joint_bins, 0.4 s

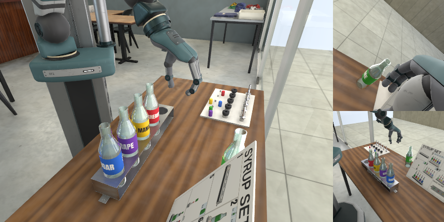R joints -40 20 107 17 0, 489 374 285, -1 -1 -100, 77 64 -1, 43, tips 15 18 124, 24 76 126, 7 76 125. Torso joints 628. Base. Camera 935 236 506, -82 18 -54, 22 97 -1

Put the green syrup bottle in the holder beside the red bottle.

127 180 45 159 128 113 128 128 128 128 128 128 128 128 128 128 128 128 128
